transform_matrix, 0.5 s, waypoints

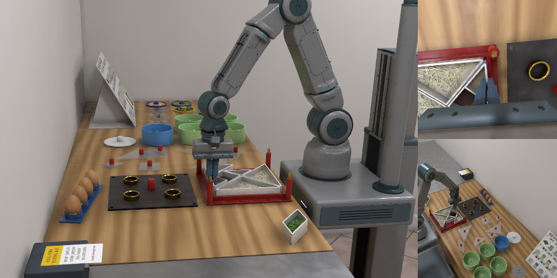R 436 85 49, 0 0 -100, 100 -1 0, 2. Base. Camera 672 1470 609, -15 -94 -30, -99 15 2
matrix: 0.007 1.000 -0.002 0.436 1.000 -0.007 0.001 0.085 0.001 -0.002 -1.000 0.049; gripper: 0.002
base: 0.000 0.000 0.000

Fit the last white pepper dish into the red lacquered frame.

matrix: 0.007 1.000 -0.002 0.436 1.000 -0.007 0.001 0.086 0.000 -0.002 -1.000 0.041; gripper: 0.000
